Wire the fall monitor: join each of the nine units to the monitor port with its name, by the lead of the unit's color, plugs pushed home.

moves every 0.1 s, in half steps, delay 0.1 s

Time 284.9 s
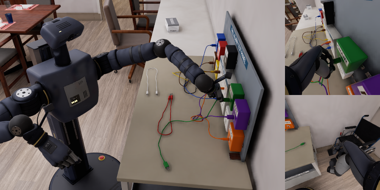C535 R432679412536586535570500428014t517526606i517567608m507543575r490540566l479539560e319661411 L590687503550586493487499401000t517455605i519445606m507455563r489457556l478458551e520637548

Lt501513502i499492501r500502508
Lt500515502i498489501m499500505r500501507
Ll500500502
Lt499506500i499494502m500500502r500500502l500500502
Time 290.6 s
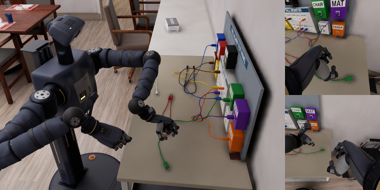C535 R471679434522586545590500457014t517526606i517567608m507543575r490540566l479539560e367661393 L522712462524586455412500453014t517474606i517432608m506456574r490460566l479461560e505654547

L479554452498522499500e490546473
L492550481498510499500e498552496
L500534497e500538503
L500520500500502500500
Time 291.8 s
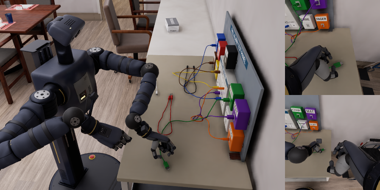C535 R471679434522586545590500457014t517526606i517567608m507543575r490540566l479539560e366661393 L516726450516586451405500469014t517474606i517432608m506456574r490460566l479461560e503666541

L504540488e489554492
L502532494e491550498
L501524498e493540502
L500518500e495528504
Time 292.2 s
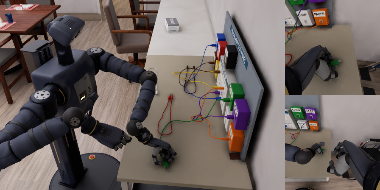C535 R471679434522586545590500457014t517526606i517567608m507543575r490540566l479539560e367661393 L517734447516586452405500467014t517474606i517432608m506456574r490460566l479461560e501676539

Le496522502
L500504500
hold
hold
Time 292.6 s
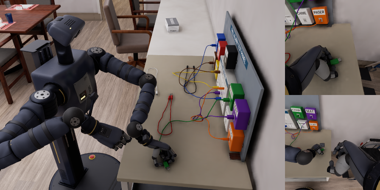C535 R471679434522586545590500457014t517526606i517567608m507543575r490540566l479539560e367661393 L517736447516586452405500467014t517474606i517432608m506456574r490460566l479461560e500681540

Lt500496500i500504500
Lt500495500i500505500
Li500505500
Li501505500
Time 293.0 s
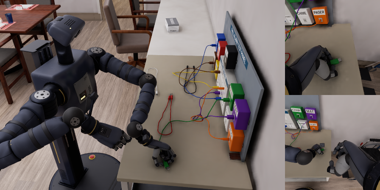C535 R471679434522586545590500457014t517526606i517567608m507543575r490540566l479539560e367661393 L517736447517586452405500467009t517470606i518436608m506456574r490460566l479461560e500681540

Li501505500
Lt501498500i501505500
Lt501495497i501507496l500500499
Lt503480489i504519487m500500497r500500497l500500498
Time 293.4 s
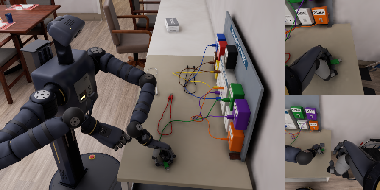C535 R471679434522586545590500457014t517526606i517567608m507543575r490540566l479539560e367661393 L517736447517586452405500467006t517469607i518440609m506456574r490460566l479461560e500681540

Lt504469479i507528476l501500497
Lt505467475i508530473m500500497r500500497
Lt504466474i508531472m500500497r500500497l501499497
L500494500t504467474m500500497r500500497e499510502
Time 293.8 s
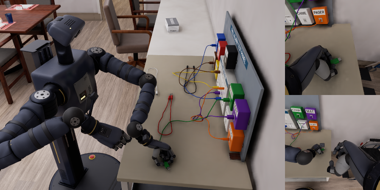C535 R471679434522586545590500457014t517526606i517567608m507543575r490540566l479539560e367661393 L517736447517586452405500467004t519466606i518439608m506456571r490460563l479461557e500681540

L500488500m500500497r500500497l500500498e498516503
L499480502t504470474i509534470m500500497r500500497l500500498e499512504
L500470503e504496505
L502454501t504471475m500500497r500499498l500499498e506484502
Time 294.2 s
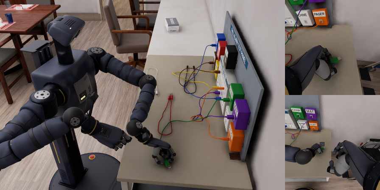C535 R471679434522586545590500457014t517526606i517567608m507543575r490540566l479539560e367661393 L517732448517586452405500467003t519464606i518437609m506456567r490460559l479460554e500683541

L500440500e507474500
L500432500e508464499
L500432500m500499498r500499499l500499499
L498458499
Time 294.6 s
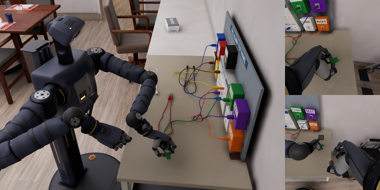C535 R471679434522586545590500457014t517526606i517567608m507543575r490540566l479539560e367661393 L517719448517586452405500467002t519464606i518437609m506456564r490459558l478459552e501678541

L500486500
L500498500r499499499
hold
L500494500
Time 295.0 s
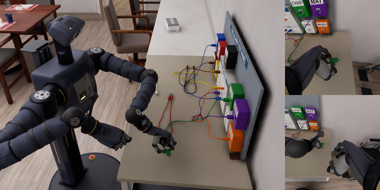C535 R471679434522586545590500457014t517526606i517567608m507543575r490540566l479539560e367661393 L517716448517586452405500467003t519464606i518437609m506455563r490458557l478458551e502675541

L500466500r500499499
L500434500e504460495
L499406502500496500500e503426490
Re500500500 L497386500500490500500e496400485
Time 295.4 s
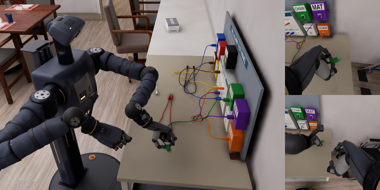C535 R472679434522586545590500457014t517526606i517567608m507543575r490540566l479539560e367661393 L517706448517586452406500467003t519464606i518437609m506455563r490457556l478458551e502671541

L499376502501486498500e488386486
L502374507501484498500e480382490
L510382530501484498500e484392511
L519400559501484498500e497416538
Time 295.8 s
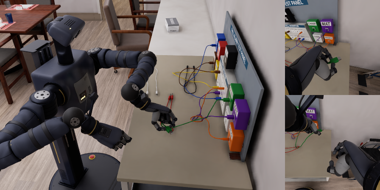C535 R471679434522586545590500457014t517526606i517567608m507543575r490540566l479539560e367661393 L518679449523586454410501457003t519464606i518437609m506455563r490457556l478458551e500648538

L530436590500484500500e517454565
L537470610500482500500e530482587
L540496620501484498500e527480598
L540508620501484498500e521480603
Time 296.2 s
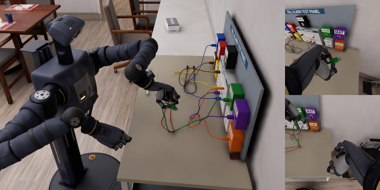C535 R471679434522586545590500457014t517526606i517567608m507543575r490540566l479539560e367661393 L524668469529586457416502446003t519464606i518437609m506455563r490457556l478458551e503636551

L539512622501482498500e516492602
L539512622502482501500
L540512620502484501500
L541512618503484500500e502514601
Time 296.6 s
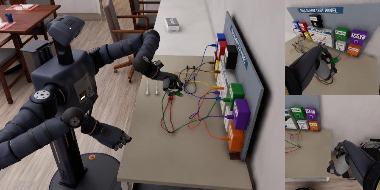C535 R471679434522586545590500457014t517526606i517567608m507543575r490540566l479539560e366661393 L533670496535586462423502436003t519464606i518437609m506455563r490457556l478458551e506634574

L540512620503482500500e494512598
L540510620501482498500e487512598
L540510620501484498500
L540510620501484498500
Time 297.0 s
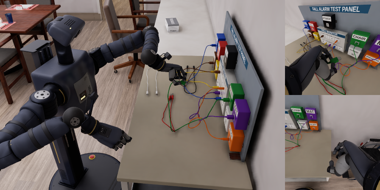C535 R471679434522586545590500457014t517526606i517567608m507543575r490540566l479539560e367661393 L542672522540586467432504427003t519464606i518437609m506455563r490457556l478458551e505637596

L540512620503482500500
L540512620503482500500e465520584
L540510617501484498500e460520580
L539510619501484498500e458524576
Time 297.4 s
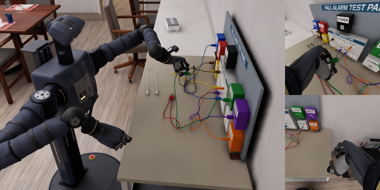C535 R471679434522586545590500457014t517526606i517567608m507543575r490540566l479539560e367661393 L551675549544586473441505419003t519464606i518437609m506455563r490457556l478458551e499643616

L540512620501482498500e457528571
L540512620501482498500e455526564
L540512617503484500500e457524555
L543514617503484500500e461524546
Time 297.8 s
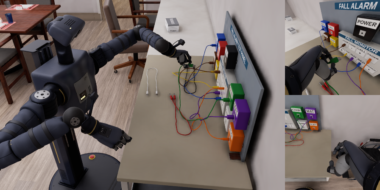C535 R471679434522586545590500457014t517526606i517567608m507543575r490540566l479539560e366661393 L560678575548585479452506413003t519464606i518437609m506455563r490457556l478458551e489648632

L550530607501482498500e470524533
L561548593501482498500e485522516
L571570563501484498500e509520494
L575588533501484498500
